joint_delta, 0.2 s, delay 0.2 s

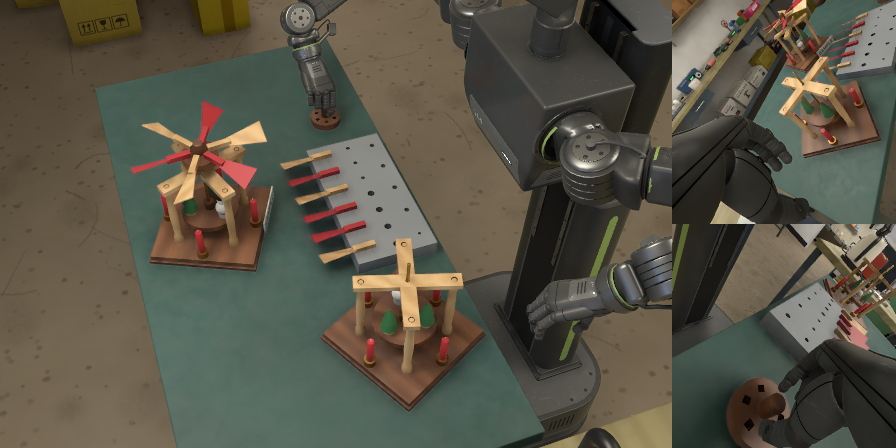R joints 79 94 -100 108 124 -70 -96, 323 -383 40, 0 1 -100, -12 99 1, 19, tips 13 17 105, 13 61 106, 5 37 62, -8 34 55, -18 33 50. L joints 72 137 -60 128 136 -67 -44, 235 421 263, 0 0 -100, -82 58 0, 36, tips 12 -15 104, 18 -63 105, 3 -64 105, -10 -64 102, -23 -66 92. Torso joints 663. Base. Camera 739 935 1233, -21 -62 -75, -94 33 -1

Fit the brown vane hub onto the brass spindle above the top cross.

R496499497499499507496488t500508500i500490500m500500500l500500500 L500500500500500500500501t500500500i500500500m500500500r500499500 B500500500
